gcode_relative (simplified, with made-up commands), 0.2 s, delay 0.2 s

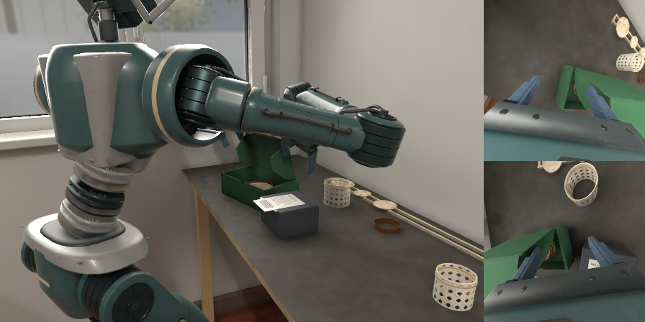R 455 -190 155, 37 22 -90, -21 -93 -31, 89. L 524 103 155, 24 -33 -91, -20 -94 29, 89. Base. Camera -416 -701 454, 74 61 -29, 63 -78 -2

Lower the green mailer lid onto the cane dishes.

T1 G91 G1 X-14.2 Y2.9 Z-12.0 A-2.2 B1.4 C0.2 S90.0
T2 G91 G1 X-13.8 Y4.1 Z-10.1 A4.6 B0.7 C-0.8 S90.2
